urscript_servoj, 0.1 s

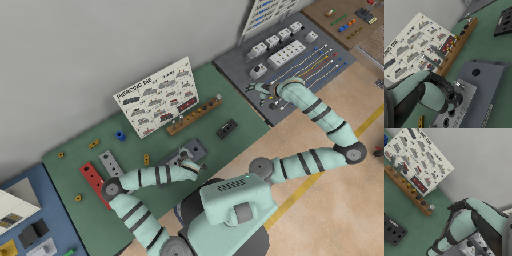R joints 65 144 -44 118 146 -64 23, 376 -441 1123, 0 0 -100, 100 0 0, 81, tips 13 -10 103, 20 89 104, 5 90 105. L joints 103 36 -78 132 91 -109 135, 376 -32 922, 0 0 -100, -94 35 0, 18, tips 13 -24 104, 20 -55 105, 5 -55 105. Torso joints 175. Base. Camera 241 112 1844, 24 -28 -93, -61 -79 8
servoj([1.1395, 2.5067, -0.7707, 2.0545, 2.5495, -1.1248, 0.4058]) # right
rq_move(0) # right
set_thumb([0.013, -0.010, 0.103]) # right
set_index([0.020, 0.089, 0.104]) # right
set_middle([0.005, 0.090, 0.105]) # right
servoj([1.8061, 0.6302, -1.3529, 2.3106, 1.5809, -1.8964, 2.3516]) # left
rq_move(199) # left
set_thumb([0.013, -0.024, 0.104]) # left
set_index([0.020, -0.055, 0.105]) # left
set_middle([0.005, -0.055, 0.105]) # left
set_torso([0.175])
set_base([0.000, 0.000, 0.0000])

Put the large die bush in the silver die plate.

servoj([1.8055, 0.6255, -1.3551, 2.3077, 1.5788, -1.8965, 2.3541]) # left
rq_move(245) # left
set_thumb([0.014, -0.034, 0.102]) # left
set_index([0.020, -0.050, 0.104]) # left
set_middle([0.005, -0.049, 0.103]) # left
